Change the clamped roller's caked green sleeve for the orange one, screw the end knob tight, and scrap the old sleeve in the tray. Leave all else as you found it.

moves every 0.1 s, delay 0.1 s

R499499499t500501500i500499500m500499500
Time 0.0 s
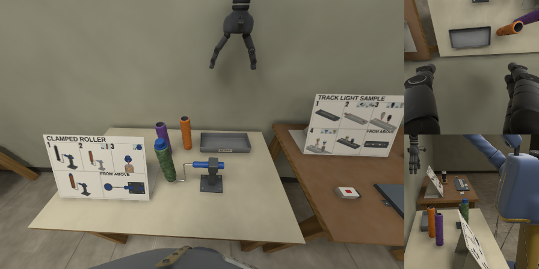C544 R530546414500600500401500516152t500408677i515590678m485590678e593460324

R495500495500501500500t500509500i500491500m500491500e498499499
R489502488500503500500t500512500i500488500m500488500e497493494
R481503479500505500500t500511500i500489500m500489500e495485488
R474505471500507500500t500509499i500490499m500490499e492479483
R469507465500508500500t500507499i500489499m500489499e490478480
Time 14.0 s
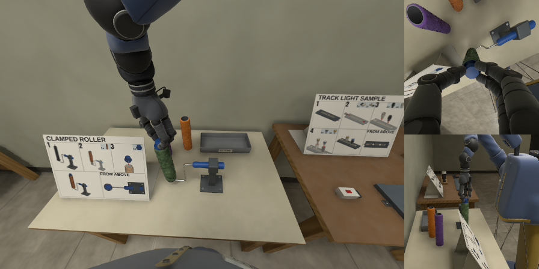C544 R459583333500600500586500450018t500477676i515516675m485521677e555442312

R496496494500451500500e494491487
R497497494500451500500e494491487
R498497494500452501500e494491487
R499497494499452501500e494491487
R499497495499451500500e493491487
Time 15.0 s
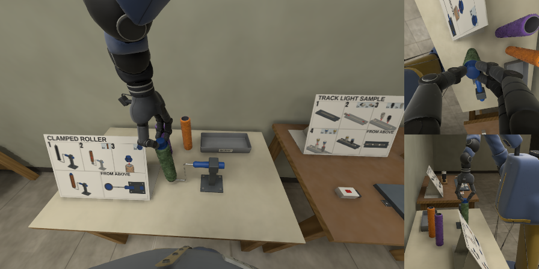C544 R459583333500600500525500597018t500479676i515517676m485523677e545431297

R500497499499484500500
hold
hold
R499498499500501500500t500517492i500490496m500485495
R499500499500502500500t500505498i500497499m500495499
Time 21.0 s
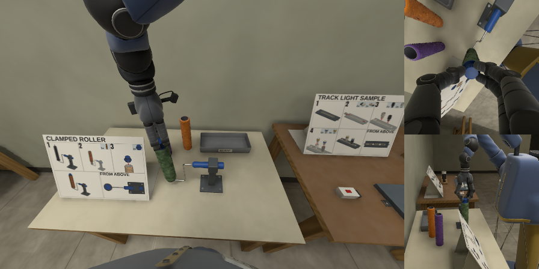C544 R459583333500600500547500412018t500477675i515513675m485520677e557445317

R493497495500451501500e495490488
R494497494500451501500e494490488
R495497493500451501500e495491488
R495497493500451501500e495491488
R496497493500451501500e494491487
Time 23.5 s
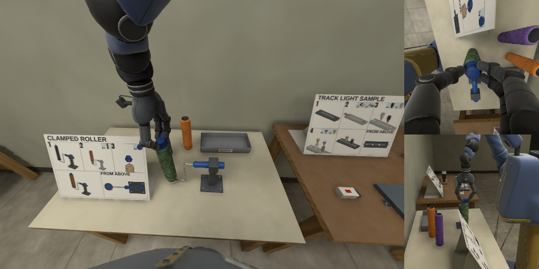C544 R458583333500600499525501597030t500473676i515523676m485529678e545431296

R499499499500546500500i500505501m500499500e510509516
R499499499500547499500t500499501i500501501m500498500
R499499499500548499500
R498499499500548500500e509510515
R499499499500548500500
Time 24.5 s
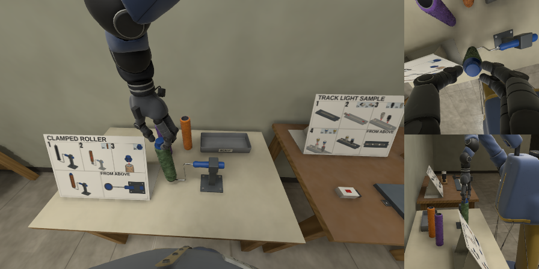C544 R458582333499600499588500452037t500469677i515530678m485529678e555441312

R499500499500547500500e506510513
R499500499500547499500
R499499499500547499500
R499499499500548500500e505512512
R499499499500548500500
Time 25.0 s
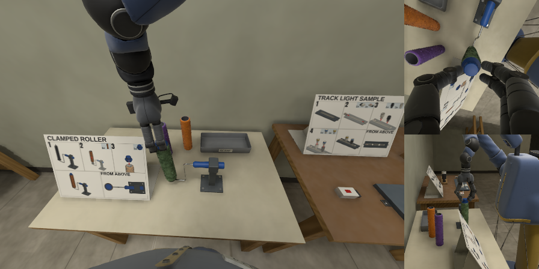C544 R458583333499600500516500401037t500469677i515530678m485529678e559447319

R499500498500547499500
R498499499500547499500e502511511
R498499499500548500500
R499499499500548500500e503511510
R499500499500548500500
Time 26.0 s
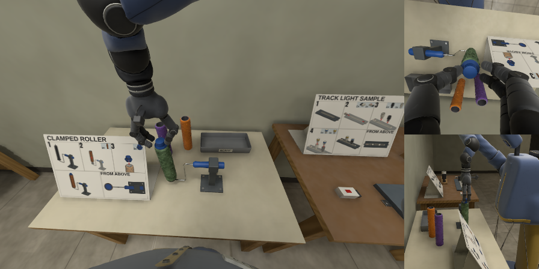C544 R458582332500600500401500511038t500469677i515530678m485529678e562459331

R499500499500523500500e502505505
hold
hold
hold
Rt500507499i500494500m500495500
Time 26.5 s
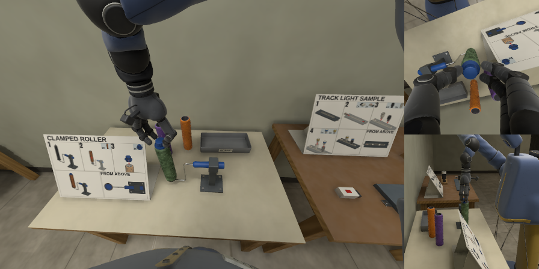C544 R458583332500600500408500539038t500469677i515530678m485529678e563461333

R499499499500499500500t500513499i500488500m500489500
R499499499500497500500t500512500i500488500m500489500
R498499499500495500500t500502499i500500499m500501500
R497499500500487500500t500510495i500498497m500497497
R497499500500477500500t500520490i500491495m500489494
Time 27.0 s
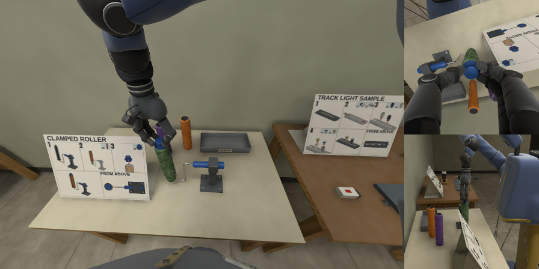C544 R458583332500600500406500533025t500474678i515521677m485522678e562461333

R498499500500465500500t500527487i500484493m500483493e499492493
R497498500501455500500t500526488i500487495m500486495
R496497500501452500500t500527488i500491497m500483494e498488490
R495496501500452500500e498488489
R495496501500451501500e498488489
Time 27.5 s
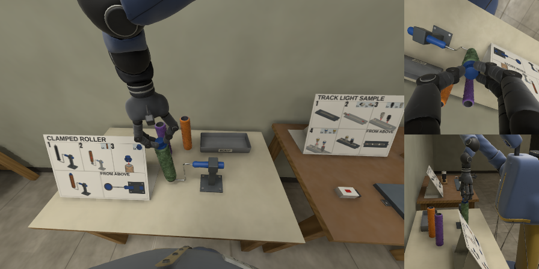C544 R459583332501600500408501460018t500476676i515513674m485520676e561457329

R494496500500451501500i500491497m500484495e499488489
R494496500501451501500e497489489
R493496499501451501500e497489489
R493496499500451500500e496489489
R492496498500451500500e495489489
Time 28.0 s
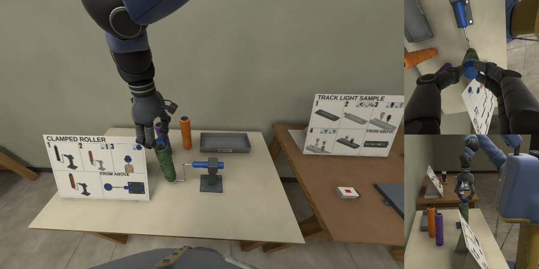C544 R459583333500600500476500403018t500476676i515513674m485519676e559450322

R492496498501451501500e496489488
R492496497501451501500e496489488
R492496496500451501500e495490488
R492496495500451501500e495490488
R493496495500451501500e495490487
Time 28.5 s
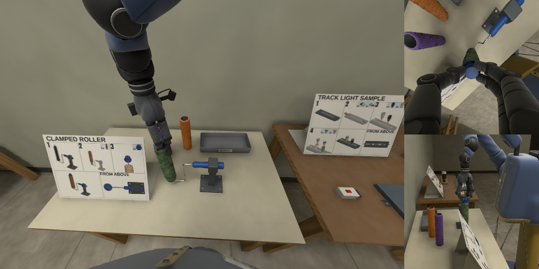C544 R459582333500600500562499422018t500477676i515514675m485520677e556444315

R494497494500451501500e495490487
R494497493500451501500e495490488
R495497493500451501500e495490488
R496497493500451501500e495491488
R497497493500451501500e495491487
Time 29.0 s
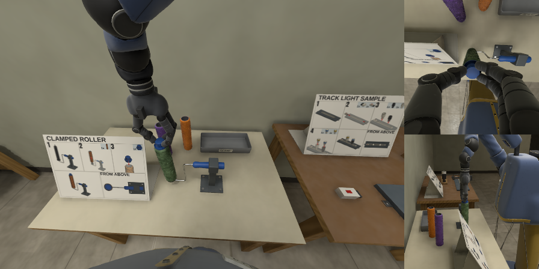C544 R459582333501600500600499502018t500479675i515516675m485522677e552438308

R498497494499451501500e495492487
R499498494499451501500e494492487
R499498495499451501500
R500498496500452500500
R500498497500452500500e492492486
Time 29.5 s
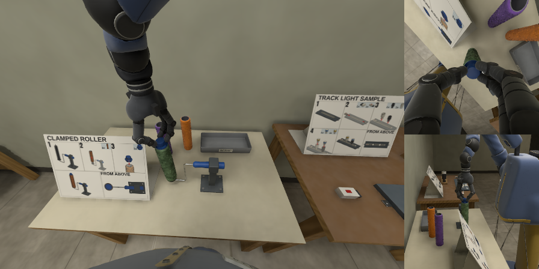C544 R458582333500600500558500581017t500480675i515517676m485523678e548433300

R500498497499452500500
R500498498499464500500
R499498499499484501500
hold
hold
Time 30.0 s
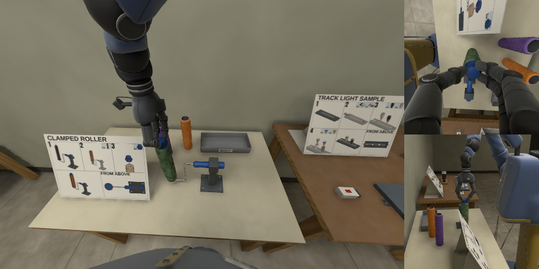C544 R458582333500600500503500600017t500480675i515517676m485523678e544430294

R499499499t500517493i500491497m500486495
R499500499500501500500t500505498i500497499m500496499
R499501499500502500500t500499500i500501500m500501500
R499501499499505500500t500498500i500502500m500502500e498501502
R499501499499513500500t500497500i500504500m500503500
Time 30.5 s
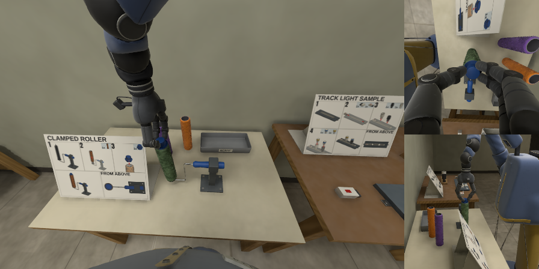C544 R458582333500600500505500600020t500478676i515517676m485525678e544430295

R499500499500523499500t500496500i500506501m500504500
R499500499500535500500t500493500i500510501m500505500
R499499499500544500500t500494501i500511502m500505500
R500499499500547500500i500507502m500501500e510510516
R499499499500547500500i500503501
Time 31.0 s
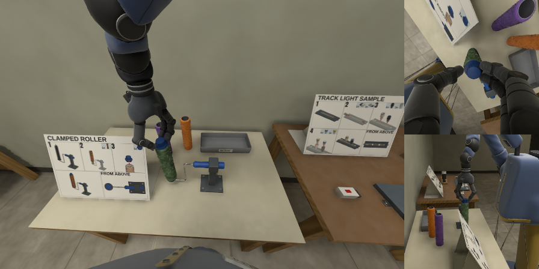C544 R458583333500600500562500579036t500471676i515528677m485531678e548433300

R498499498500547500500e509510515
R499499499500548499500t500499500
R499499499500547499500e508510515
R499500499500547500500e508510514
R499500499500547500500
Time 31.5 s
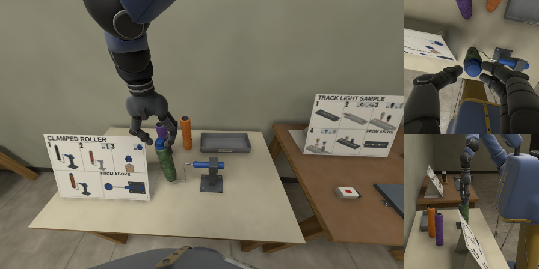C544 R458582333500600500600500499038t500469677i515530678m485530678e553438308

R499499499500548500500e507511514
R499499499500548500500
R499499499500547499500e505511513
R498499499500547499500
R498499499500548500500e504511512
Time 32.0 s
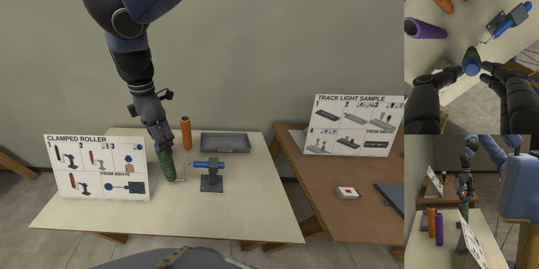C544 R458582332499600500560500420038t500469677i515530678m485530678e557444315

R499500499500547500500
R499500499500547500500e504511512
R499500499500548500500
R499499499500548499500
R498499499499547499500e502511511
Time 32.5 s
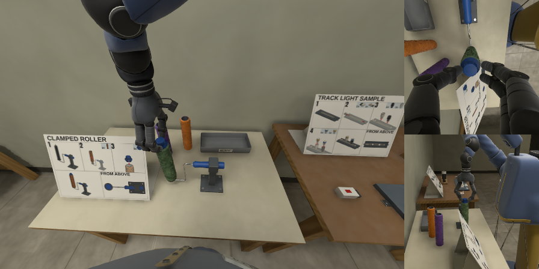C544 R458582332499600501472500404038t500469677i515530678m485530678e560450322

R498499499500547500500
R499499499500548500500e503511511
R499500499500548500500
R498499499500547500500e502512511
R499499499500547499500
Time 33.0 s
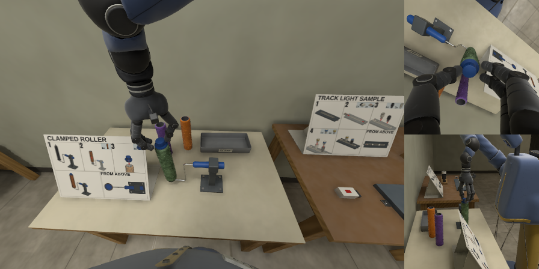C544 R458583332500600501407500464039t500469677i515530678m485530678e562456328

R499499499500547499500e502512510
R498500499500547500500e503511510
R499500499500535500500
R499499499500516500500
hold
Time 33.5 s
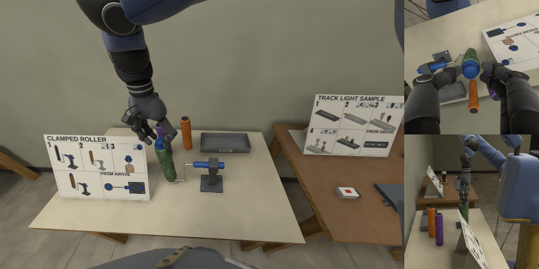C544 R458583332500600500408500539039t500469677i515530678m485530678e562461333

hold
Rt500501500
R499499499500499500500t500509500i500491500m500491500
R499499499500498500500t500512500i500489500m500489500
R499500499500497500500t500512500i500489500m500489500
R498500499500495500500t500503499i500501500m500501500
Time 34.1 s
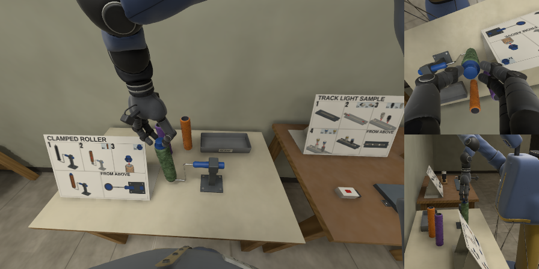C544 R458582332500600500408500539028t500473677i515524678m485524678e563462333

R497500500500487500500t500510495i500497498m500496498
R497500500500477500500t500520490i500490495m500488494e499495495
R498499500500465500500t500527487i500484493m500483493
R497498500500456500500e499490491
R496497501501452500500t500528488i500491497m500482493
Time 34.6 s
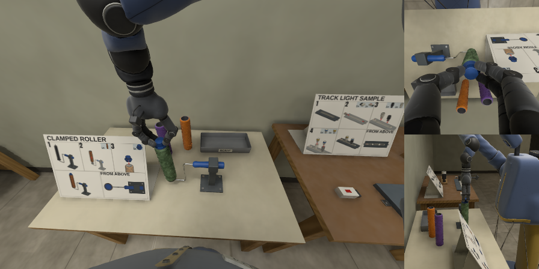C544 R459583332501600500400501496018t500476676i515513674m485520677e562458330

R495497501501451501500e498488489
R494496501500451501500e499488489
R494496500500451501500i500491496e498488489
R493496500500451501500e497489489
R493496499501451501500e497489489
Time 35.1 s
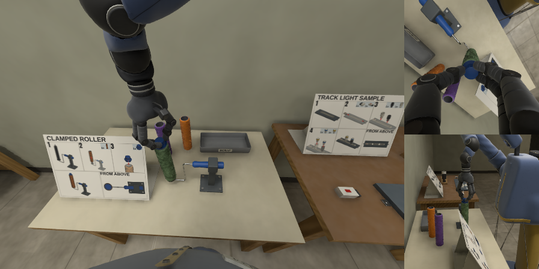C544 R459582332500600500436500424018t500476676i515512674m485519677e560453325

R492496499501451501500e497489489
R492496498500451501500e496490489
R492496497500451501500e496490489
R492496497500451501500e495490489
R492496496500451501500e495490488
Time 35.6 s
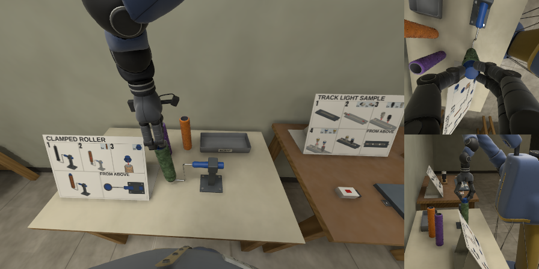C544 R459582333500600500521500402017t500476676i515513674m485520677e558447318

R492496495500451501500e495490488
R492496494500450501500e495490488
R493497493500451501500e495490488
R494497493500451501500e495491488
R495497492500451501500e495491488
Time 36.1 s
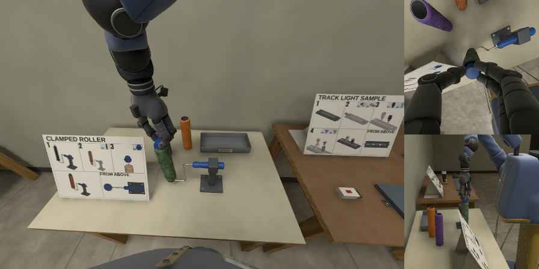C544 R459582333500600500591499458017t500478676i515515675m485522677e554440310

R496497492500451501500e495491488
R497497493499451501500e494491487
R498497493499451500500
R499497494500452501500
R499497495499452501500e495492488
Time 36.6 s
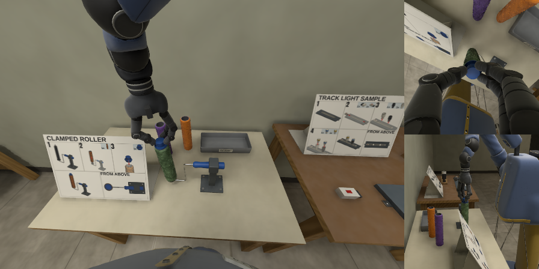C544 R458582333501600500588499547017t500480675i515516675m485523677e549435303

R500497496499451500500e492492486
R500498496499451500500e492492486
R500498497499452501500e492492486
R500497498500465501500
R500498499500484500500
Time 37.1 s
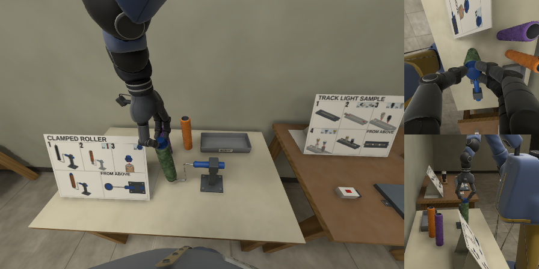C544 R458582332500600500516500599017t500480675i515516675m485524678e544430295

hold
hold
R499498499
R499490499
R499480499
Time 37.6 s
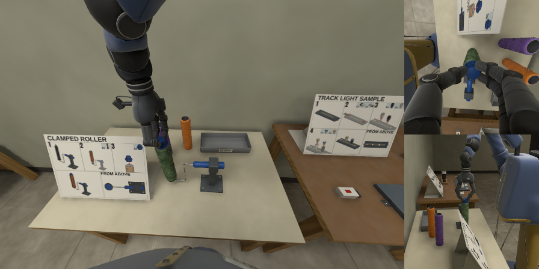C544 R458582333500600500502500600017t500480675i515516675m485524678e544429293

R500474497500501500500
R501474493500503500500
R503485485500504500500
R505499477500505500500
R508514468500506499500e516508516
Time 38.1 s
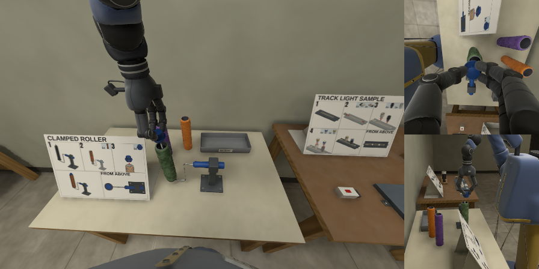C544 R459571329500600500506500600017t500480675i515516675m485524678e550426287

R509525463499508499500e515513525
R510534466499509500500e504512521
R508539468500509500500e493511520
R505544473500509500500e484514524
R504547479500509500500e479518528
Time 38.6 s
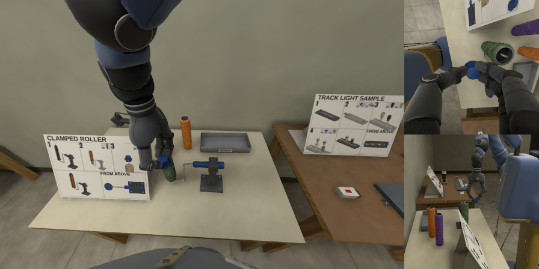C544 R464586312500600500521500598017t500480675i515516675m485524678e552430296

R503549485500509500500e475521530
R503550488499509500500e472524531
R502550490499509500500e470528532
R501550492500509501500e469531532
R501551494501509501500e467534532
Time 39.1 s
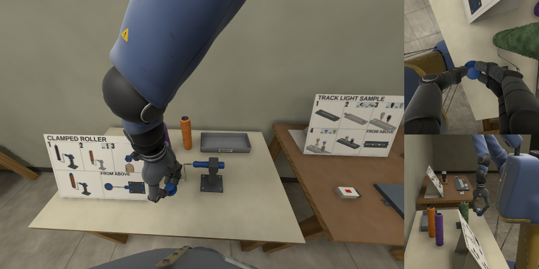C544 R467614304501600499538501593017t500480675i515516675m485524678e537443312

R501550495501509500500e467536531
R500543497501508500500e476538531
R500536498501506500500e492543537
R500532498500505500500e497544535
R500528499500504500500e499541531
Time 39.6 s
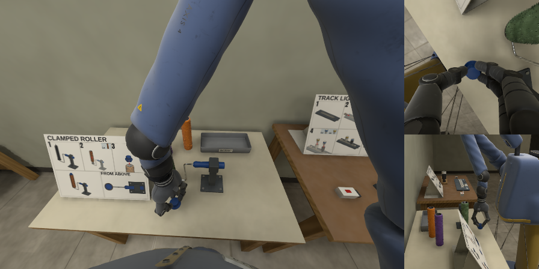C544 R468640302501600499552500586017t500480675i515516675m485524678e523464331

R499522499501502500500e503538528
R499514499e506529521
R500507499e506519513
R500502499e503508506
Re501503503
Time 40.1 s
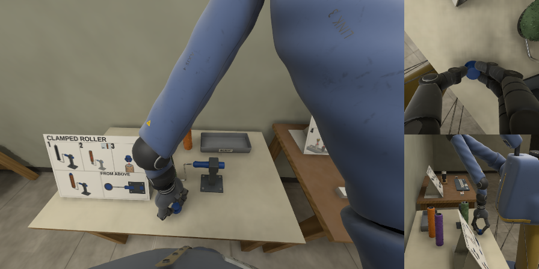C544 R467650301500600499555500583017t500480675i515516675m485524678e524481343

hold
hold
Rt500515493i500492497m500485495e506507505
Rt500504498i500498499m500496499e510512509
Rt500499500i500501500m500501500e512513511
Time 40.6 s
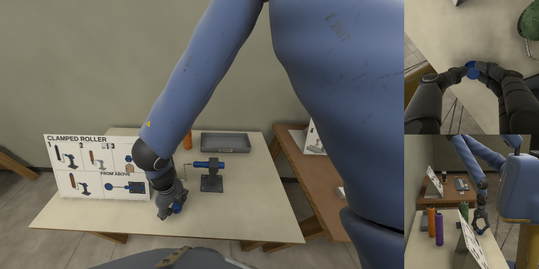C544 R467650302501600500555500584017t500480675i515516675m485524678e525483344

R500500499t500498500i500503500m500503500e511512510
R500499499t500498500i500504501m500504501e508507506
R500497499t500495500i500507501m500505500e505501502
R499490499t500483500i500519502m500515500e507493498
R499480499t500477501i500526503m500521500e512484494
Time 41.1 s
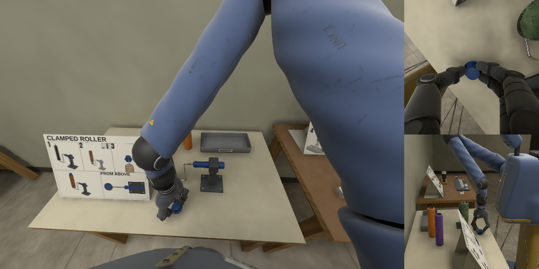C544 R468650301500600500555500584025t500476676i515520675m485528678e528487347

R500466499t500479501i500524502e519473488
R500454500e526464483
R499448501e530461479
R499446501t500498500e532461477
R498445502e533463475
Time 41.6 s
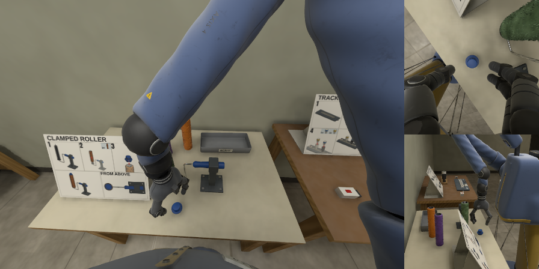C544 R467630302500600500555500584074t500451677i515547678m485548678e538471339

R498444503t500499500e534466474
R498445504e533468473
R497445506e532471473
R496446509e530475474
R494447513e526478475
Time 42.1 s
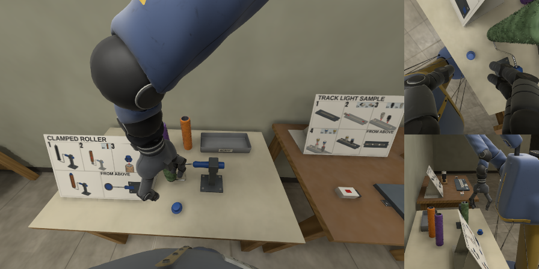C544 R467600304500600500555500584075t500450677i515548678m485548678e556451324

R492453519e520482479
R491461525
R489477532
R487493538
R486506540
